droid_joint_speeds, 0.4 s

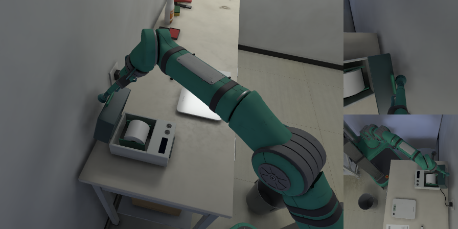R joints 80 46 -1 47 4 70 29, 306 -813 236, 42 -42 -81, 57 -57 59, 40. Torso joints 516. Camera 425 -289 813, -40 -48 -79, -84 54 9

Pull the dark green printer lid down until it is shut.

[0.07, -0.27, 0.07, 0.33, -0.25, 0.19, -0.07, 0.00, 0.000]
